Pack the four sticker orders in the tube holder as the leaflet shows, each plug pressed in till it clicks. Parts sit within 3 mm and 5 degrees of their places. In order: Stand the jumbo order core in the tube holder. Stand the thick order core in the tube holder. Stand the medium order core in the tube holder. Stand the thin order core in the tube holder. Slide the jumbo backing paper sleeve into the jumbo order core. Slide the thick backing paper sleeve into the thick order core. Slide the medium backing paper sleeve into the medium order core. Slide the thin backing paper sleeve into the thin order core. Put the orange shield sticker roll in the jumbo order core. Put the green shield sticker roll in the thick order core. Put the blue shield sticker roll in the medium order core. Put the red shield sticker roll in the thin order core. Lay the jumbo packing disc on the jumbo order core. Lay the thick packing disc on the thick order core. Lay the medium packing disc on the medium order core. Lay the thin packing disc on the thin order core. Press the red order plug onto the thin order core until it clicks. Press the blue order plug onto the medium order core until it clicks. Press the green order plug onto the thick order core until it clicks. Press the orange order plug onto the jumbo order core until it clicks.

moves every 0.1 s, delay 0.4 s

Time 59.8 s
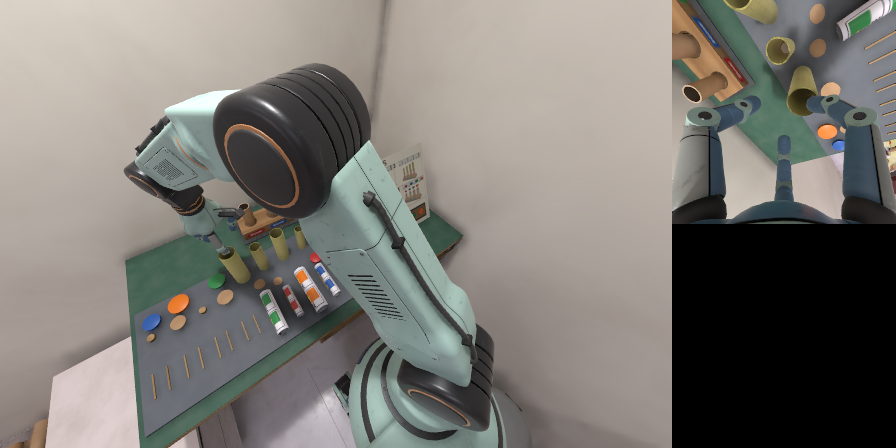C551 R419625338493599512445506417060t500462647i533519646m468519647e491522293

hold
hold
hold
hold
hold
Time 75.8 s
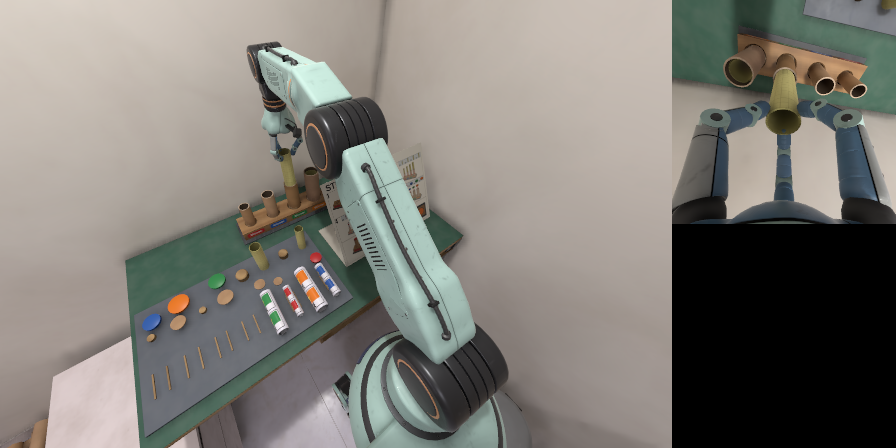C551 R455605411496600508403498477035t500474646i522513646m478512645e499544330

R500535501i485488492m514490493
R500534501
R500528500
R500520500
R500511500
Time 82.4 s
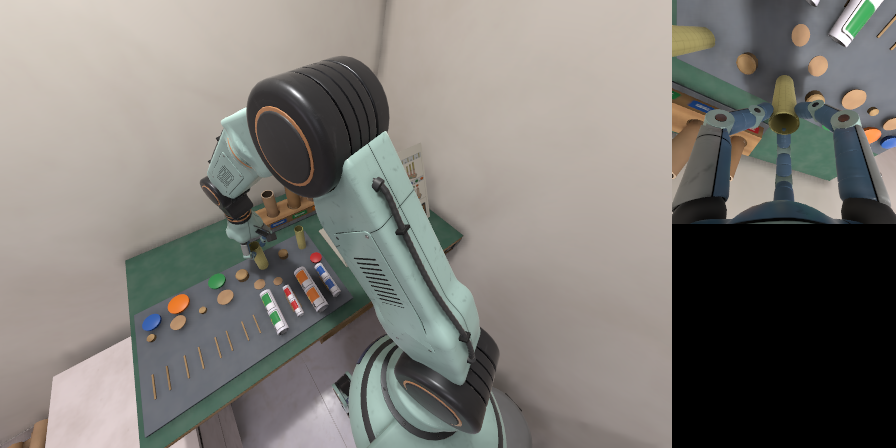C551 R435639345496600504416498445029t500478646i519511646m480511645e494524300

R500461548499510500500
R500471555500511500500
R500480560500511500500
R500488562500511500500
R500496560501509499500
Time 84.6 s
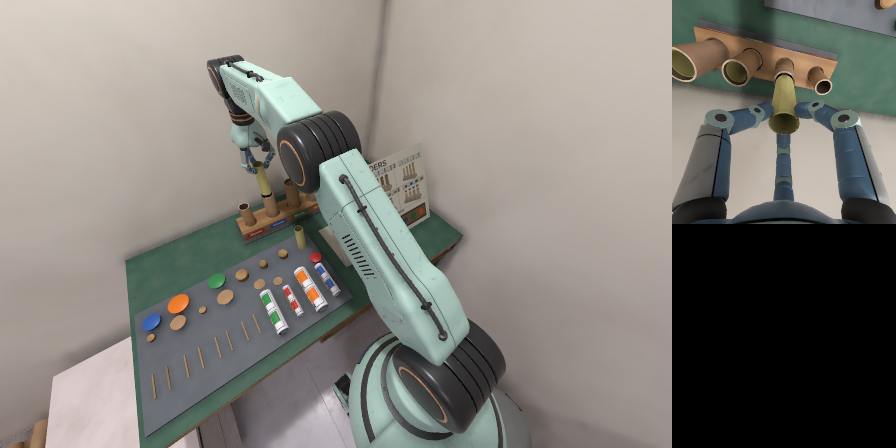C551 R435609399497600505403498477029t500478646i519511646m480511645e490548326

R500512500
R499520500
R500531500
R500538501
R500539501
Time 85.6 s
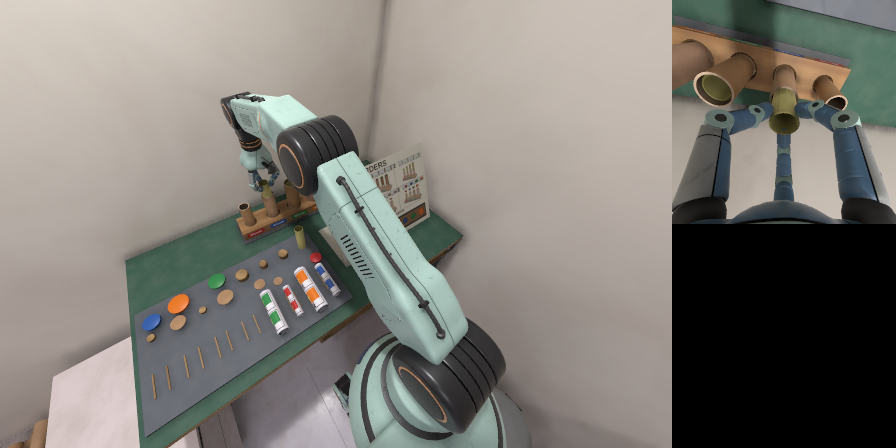C551 R435631399497600505403498477029t500478646i519511646m480511645e488551328

Rt500510496i486492493m514493494
Rt500504499i495497498m505498498
Rt500499500i501501500m499500500
Rt500497500i502502500m497501500
Rt500496500i503502500m496502500
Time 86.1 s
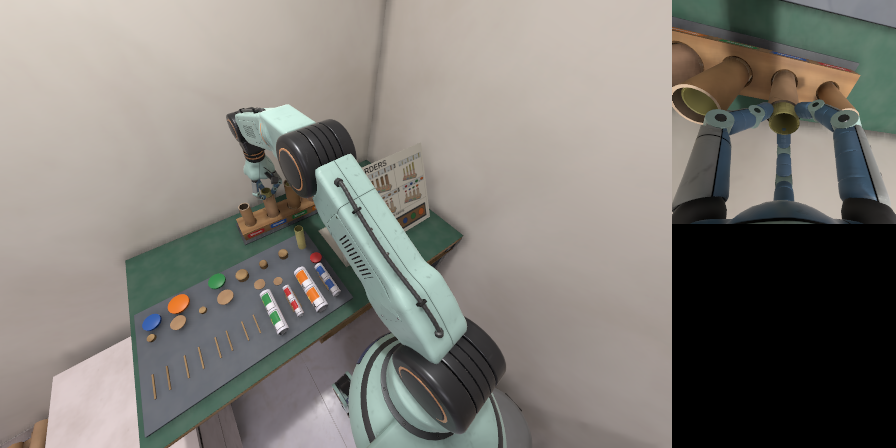C551 R435636399497600505403498477029t500478646i520511646m480511646e488552328

hold
Rt500497500i503501500
Ri503501500
Rt500498500m499501500
hold
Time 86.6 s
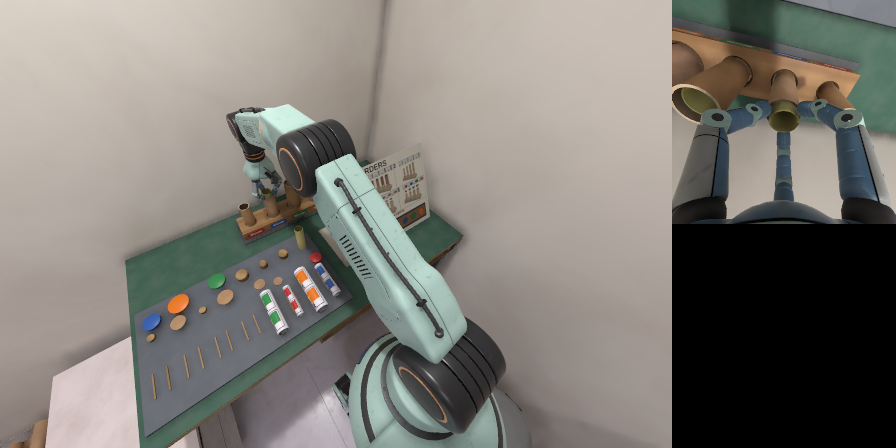C551 R435636399497600505403498477037t500473646i523513646m476513646e488552328

Rm499501501
Rt500499501
Ri500501500
R500498500t500501500i499500500m501499500
R501491498t500501500m501500500
R504485495
R514488484
R525495473
R532501465501500501500
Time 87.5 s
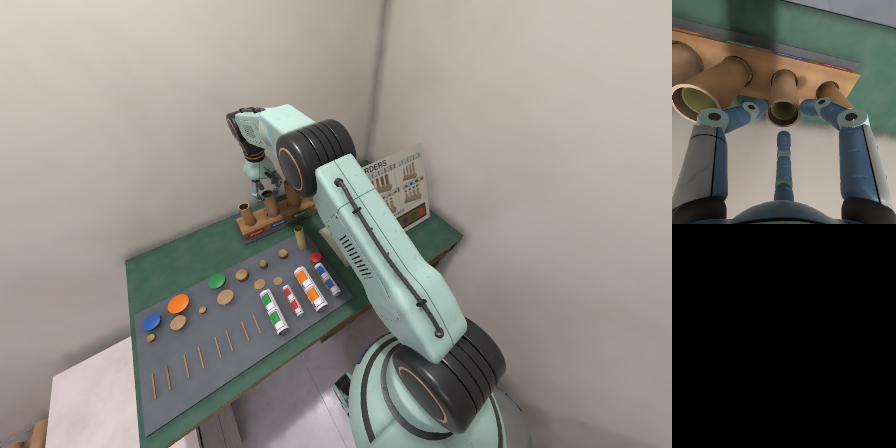C551 R435635399497600505403498477043t500471647i525515646m474515647e488551328

R535505460
R536507459
R535509460500500500500
R532509464
R527509470
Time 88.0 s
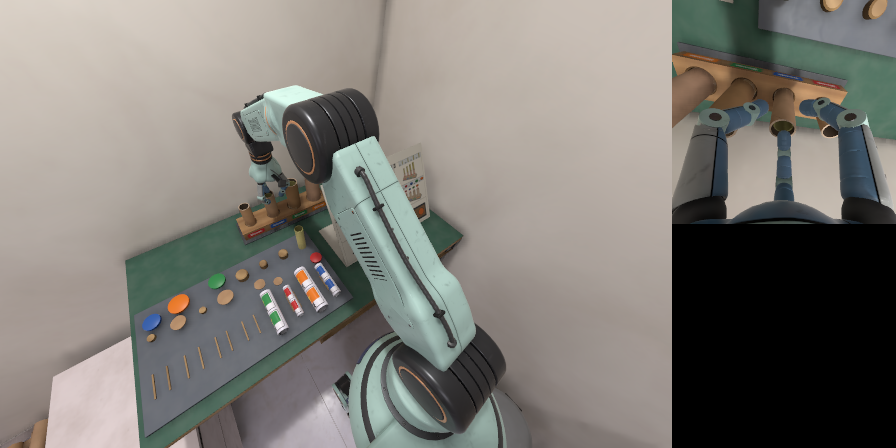C551 R445632389496600507403498477042t500471647i525514646m475515647e495536319

R520509478
R512508487
R506505494
hold
hold
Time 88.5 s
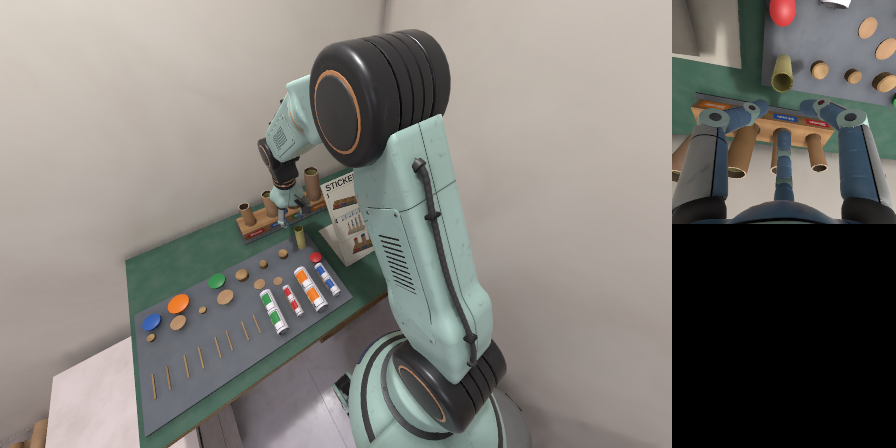C551 R463636367495600508403497477042t500471647i525514646m475515647e507520306

hold
hold
hold
hold
R500510501
R501520501
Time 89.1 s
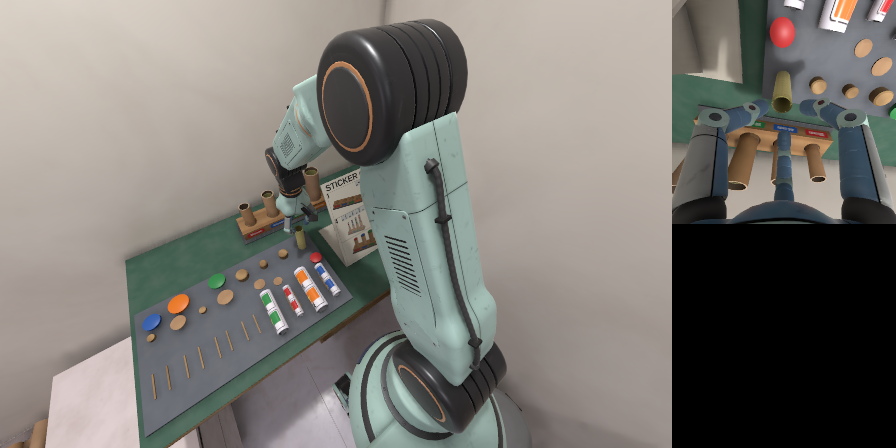C551 R465638365495600507403497477042t500471647i525514646m475515647e508520305

R501522502
R500518502
R500511500
hold
hold
hold
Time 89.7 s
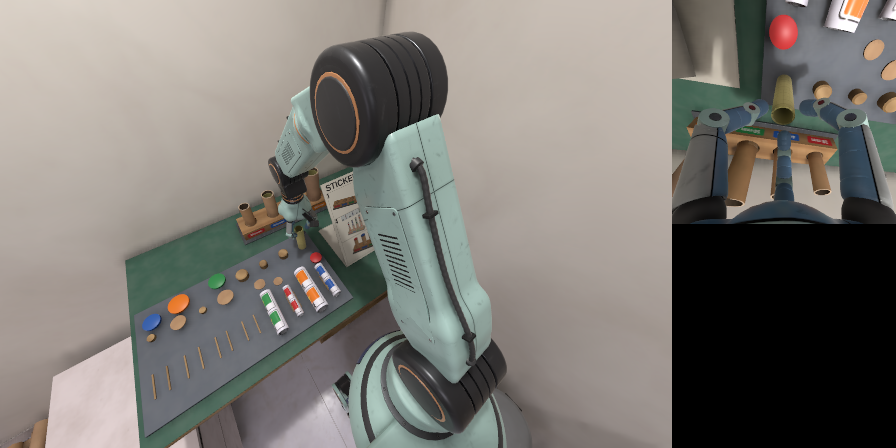C551 R466645365495600507403497477042t500471647i525514646m475515647e506523308

Rt500505500i496498501m505497500
Ri492495501
Rt500506500i496498500m505497500
Rt500506500i495497500m505497500
Rt500504499i495497498m505497498
Rt500512495i484491493m515491493
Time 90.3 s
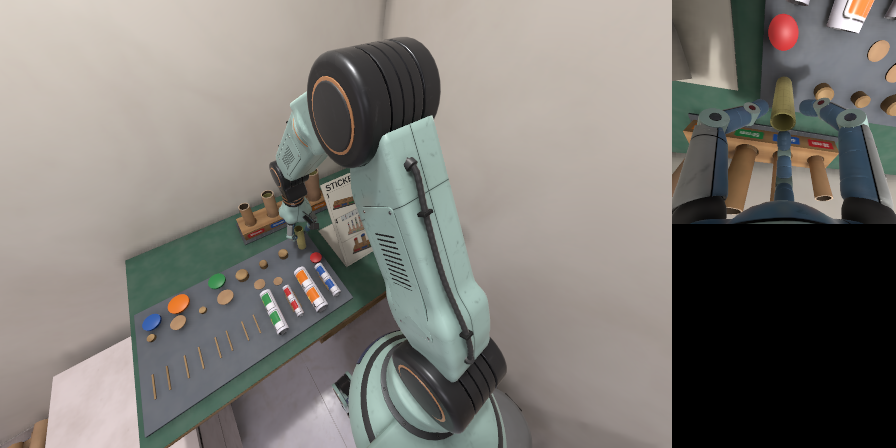C551 R466647365495600507403497477037t500474647i523514647m477514647e505524309

R500498500t500518491i477486486m523487486
R500487500t500516492i479488488m520489489
R498473501t500514493i482490489m518490490
R491462504500499501500t500512494i483491491m516491491
R481458508500497500500i484491491
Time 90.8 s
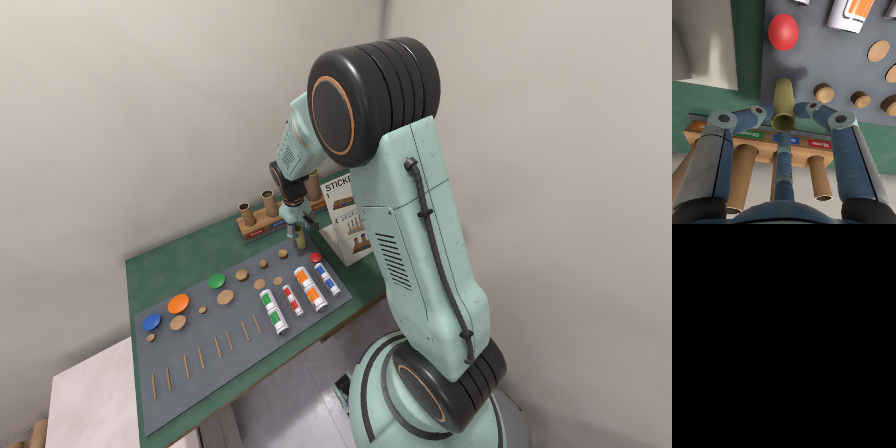C551 R466647365495600507403497477024t500480646i517510646m482510646e505524309

R468460514500496500500m516491492
R458466519500495500500
R452473521500494500500t500513494i483490490m517490491
R450478522500494500500
R448481523500494500500
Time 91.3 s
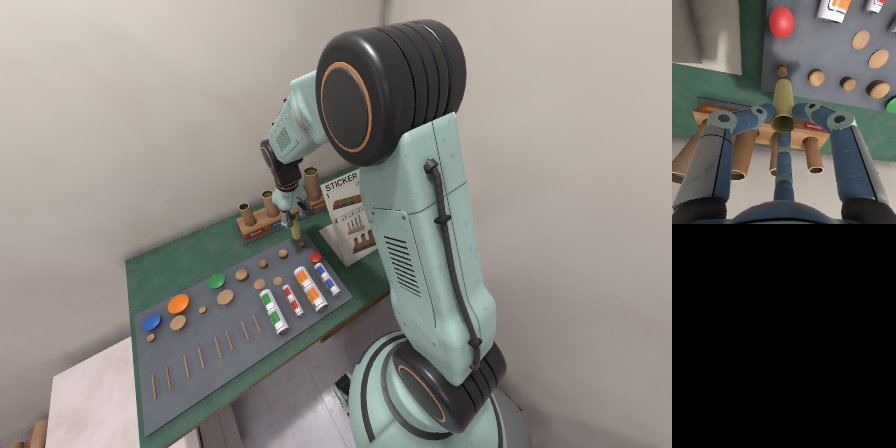C551 R460630368495600507403497474023t500480646i517509646m483510646e506520305

R448485523500495501500
R452490521500496501500
R457494518500497501500
R469499514501498501500
R481503509
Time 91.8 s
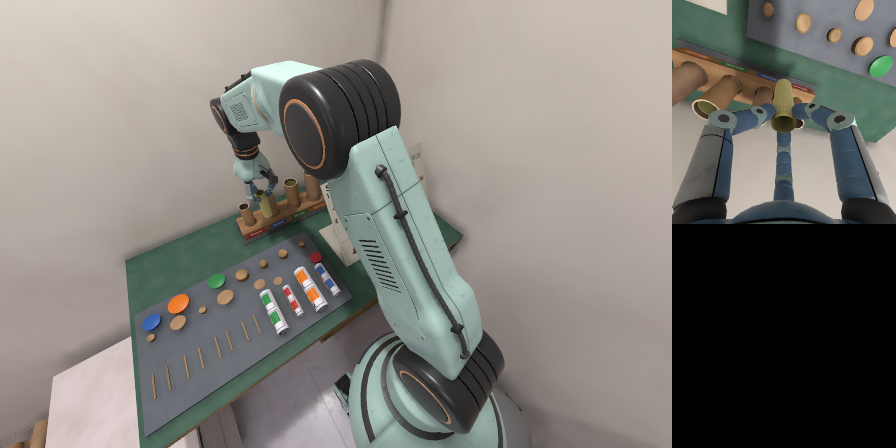C551 R433616380495600506407497464023t500480646i516509646m482510646e492535314

R491502504
R497501501500500500500
hold
hold
hold
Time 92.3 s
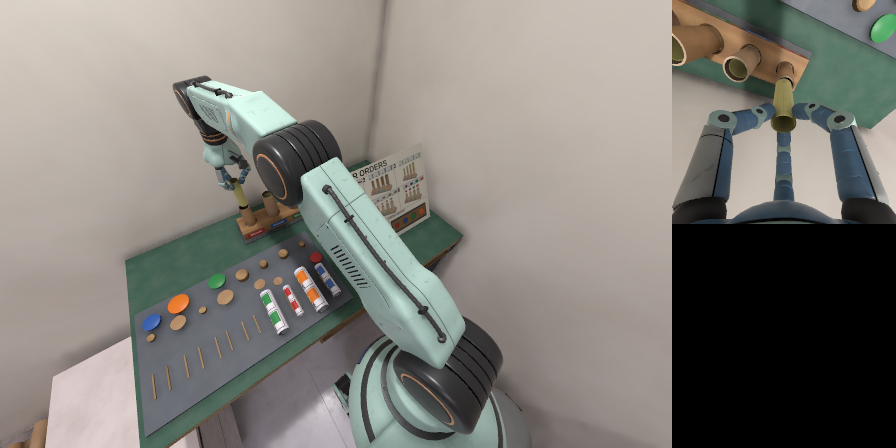C551 R416615387494600506408497461023t500480646i516509646m482510646e481551321

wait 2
R500503500
R500506500499500500500
R500507500
R500506501
R500506500
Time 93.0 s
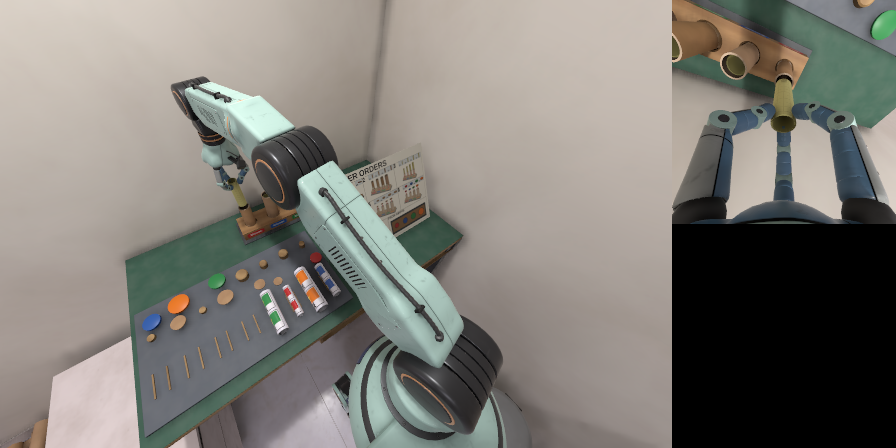C551 R416615387494600506408497461023t500480646i516509646m482510646e481552321

R500507500
R500509500
R500512500
R500518500
R500525501
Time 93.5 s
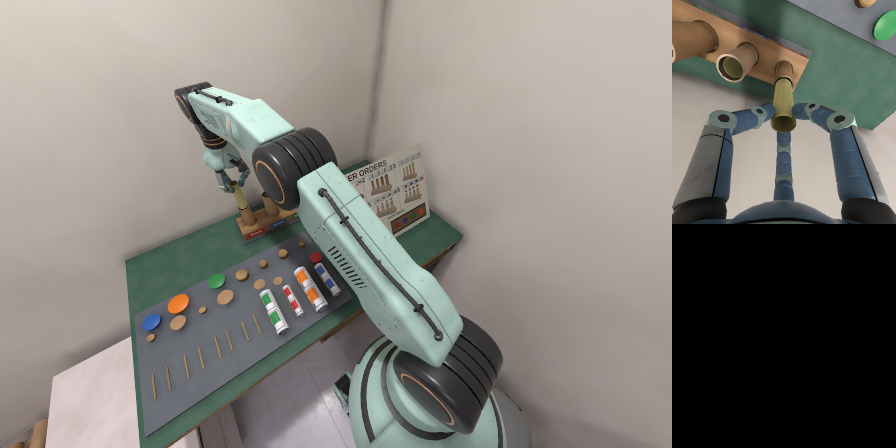C551 R416618387494600505408497461023t500480646i516509646m482510646e481553322

R500531501
R500533500
R500528500
R500521500
R500511500
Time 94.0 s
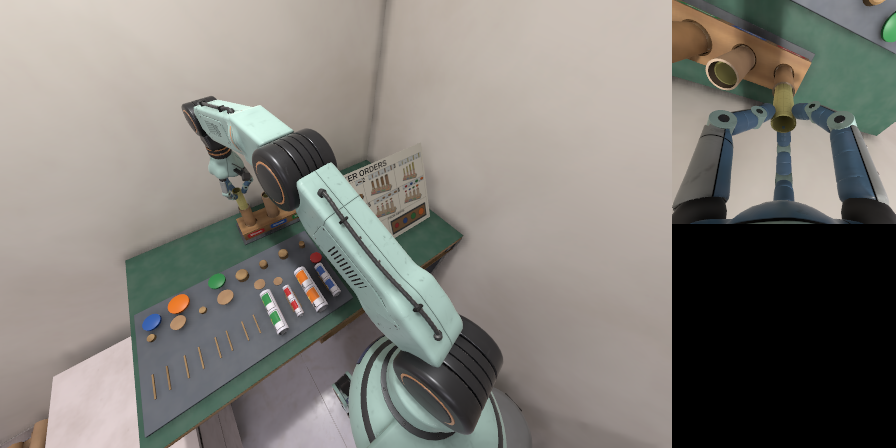C551 R416628388494600505408497461023t500480646i516509646m482510646e480554323

hold
R500501500
hold
Rt500510495i487492493m513492493
Rt500504499i495497498m505497498
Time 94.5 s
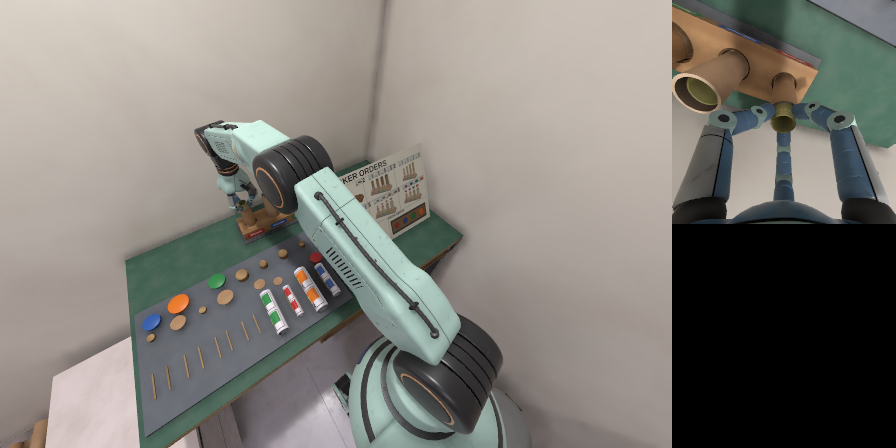C551 R416639388494600505408497461023t500480646i516509646m482510646e479557324

Rt500499500i501501500m499501500
Rt500497500i503502500m498502500
Rt500496500i504502500m497503500
hold
Ri503502500m498501500
Rt500499500i503502500m498501500
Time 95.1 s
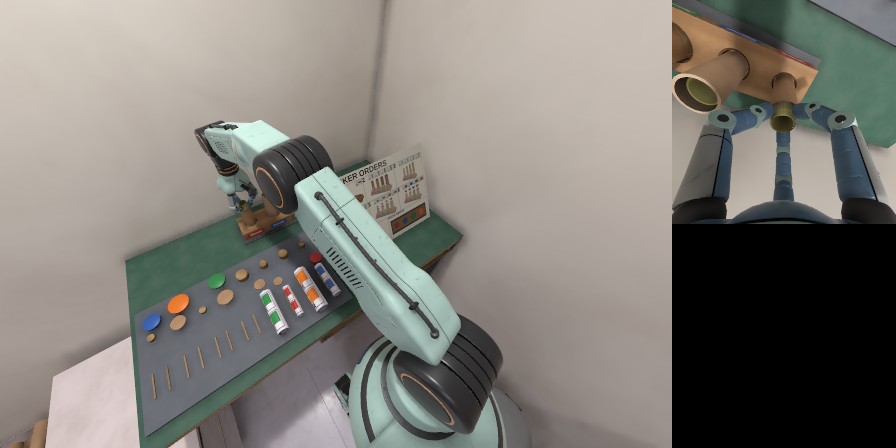C551 R416639388494600505408496461026t500478646i517510646m481510646e479557324

Rt500499500i503502501
Rt500499500
Rt500499500
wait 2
R502491497
R506484492
R516489478501499499500
R526499465501498497500
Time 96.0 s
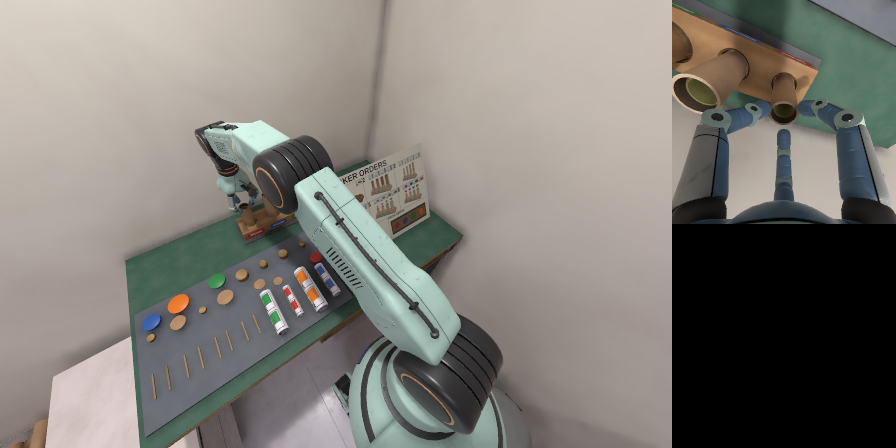C551 R416640388494600505408497461037t500474646i523513647m477513646e479557324

R531504457501498496500
R533507454500498495500
R535509453500497494500
R535511453501497494500
R534512452501497494500
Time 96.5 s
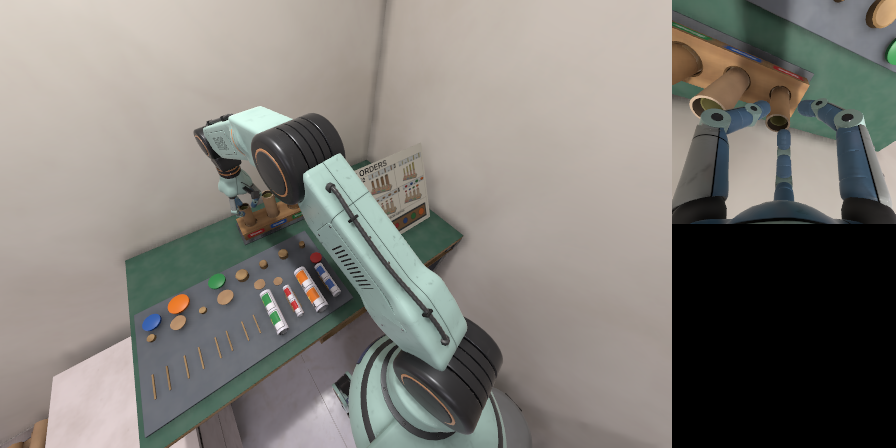C551 R424636376496600507409499459037t500473646i523513647m477513646e486539314

R534512453501497494500
R534512454501496493500
R534513453500496493500
R534514453500497493500
R534514454501497494500
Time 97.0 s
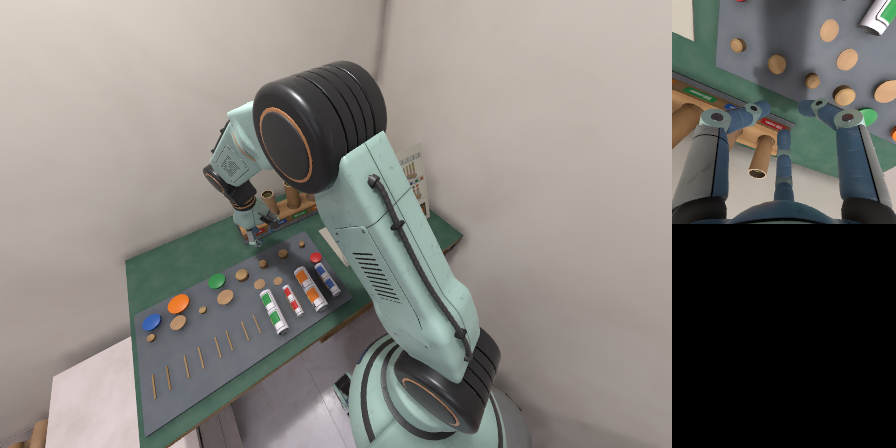C551 R441641353504600509411508455037t500473646i523513647m477513646e493526303

R533514455501497495500
R533515454500498495500
R530514458500499496500
R526514464500499497500
R520512474500499498500
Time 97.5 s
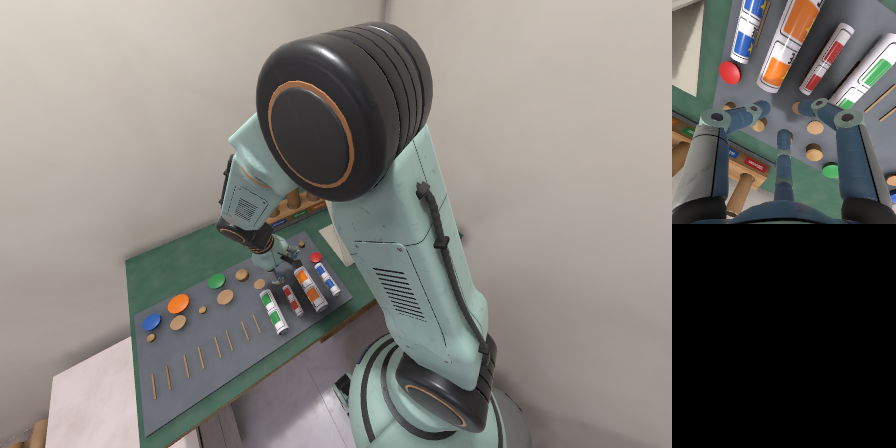C551 R462648325515598512416519448037t500473646i523513647m477513646e499517290

R513509483
R506505492
hold
hold
hold
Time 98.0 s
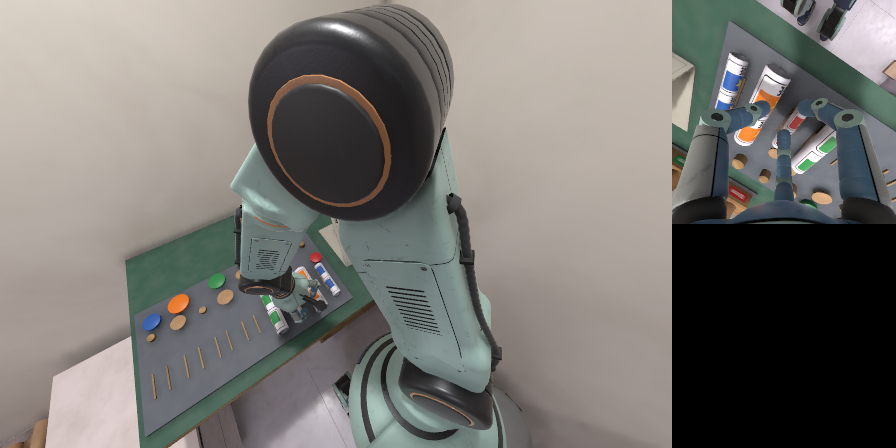C551 R476655306520597514419524447037t500473646i523513647m477513646e499516285

Rt500490501i496498501m504498501
hold
Rt500490501
Rt500490501i496498501m504498501
Rt500490500i496498501m504498501
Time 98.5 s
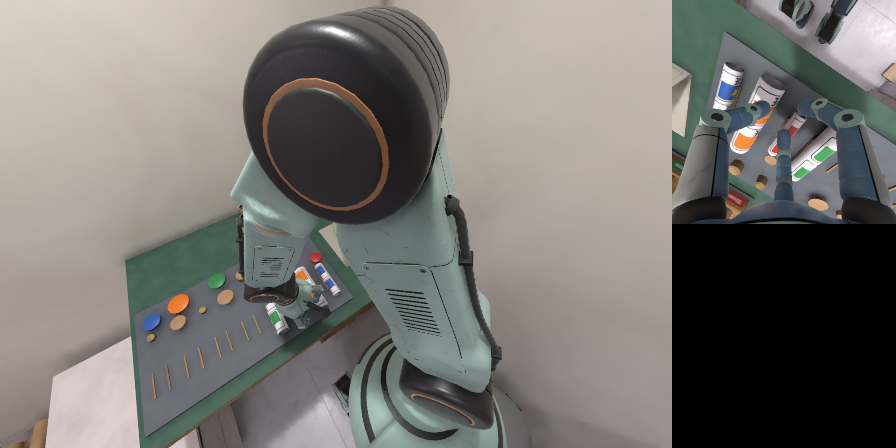C551 R477656305520597514419524447037t500473646i523513647m477513646e499516285

Rt500491500
Rt500492499i496497500m504498501
Rt500493499i495497499m504497500
Ri495497499m505497499
Ri494497498m506496498
